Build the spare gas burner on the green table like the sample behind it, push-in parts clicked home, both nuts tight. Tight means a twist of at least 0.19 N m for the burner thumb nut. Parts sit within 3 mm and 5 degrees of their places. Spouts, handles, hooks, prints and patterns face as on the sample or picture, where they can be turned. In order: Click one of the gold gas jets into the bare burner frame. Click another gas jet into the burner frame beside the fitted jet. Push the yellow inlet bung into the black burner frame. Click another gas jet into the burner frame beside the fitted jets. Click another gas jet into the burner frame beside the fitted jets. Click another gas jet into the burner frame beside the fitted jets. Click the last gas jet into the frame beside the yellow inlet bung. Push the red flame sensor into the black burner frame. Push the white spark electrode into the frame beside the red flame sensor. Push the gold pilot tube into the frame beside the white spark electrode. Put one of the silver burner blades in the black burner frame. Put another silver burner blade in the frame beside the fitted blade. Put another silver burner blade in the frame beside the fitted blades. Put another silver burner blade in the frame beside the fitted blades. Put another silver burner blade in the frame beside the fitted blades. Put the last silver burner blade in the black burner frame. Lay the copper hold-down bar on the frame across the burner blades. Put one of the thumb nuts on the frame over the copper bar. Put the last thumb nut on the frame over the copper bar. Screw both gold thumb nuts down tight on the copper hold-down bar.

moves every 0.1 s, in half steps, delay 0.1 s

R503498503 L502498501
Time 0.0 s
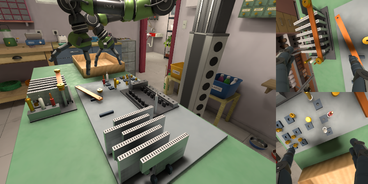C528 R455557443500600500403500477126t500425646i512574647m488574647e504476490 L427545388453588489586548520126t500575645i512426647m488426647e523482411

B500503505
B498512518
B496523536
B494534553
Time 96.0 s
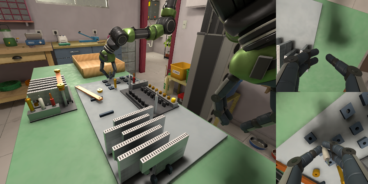C528 R459573433500600500600500502000t500493645i512508646m488511646e546506484 L550545300500600500566500425016t500517645i512484646m488484646e596501377

R621464463500514494500
R622468461500514494500
R622472461499514494500
R622476461498514492500
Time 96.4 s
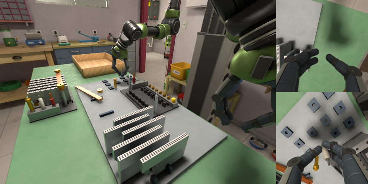C528 R479567426503600500600497494000t500493645i512508646m488511646e554507488 L550545300500600500566500425016t500517645i512484646m488484646e596501376

R611490465499512494500
R592510472500508494500
R563520482
R535518491
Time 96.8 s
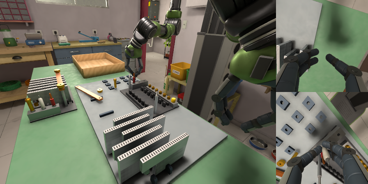C528 R498565419505600499599494487000t500493645i512508646m488511646e558507491 L550545300500600500566500425016t500517645i512484646m488484646e596501376

R514508498500502498500
hold
hold
R500498502
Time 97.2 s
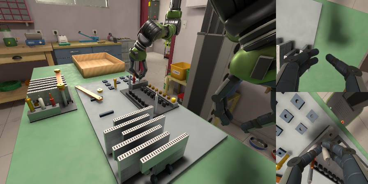C528 R502567418507600499599493486000t500493645i512508646m488511646e558507491 L550545300500600500566500425016t500517645i512484646m488484646e596501376

hold
R499500502495500495500
R495504503492498492500
R495506503492500492500t500505498m500493497
R497508503
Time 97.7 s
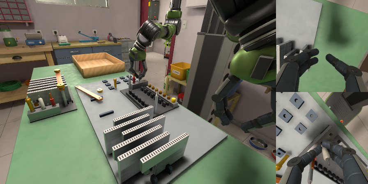C528 R502567418509600497599491486000t500493645i512508646m488511646e558507492 L550545300500600500566500425016t500517645i512484646m488484646e596501376

R500510502
R500510502
R500510502t500503499i500497499m500495498
R500510502
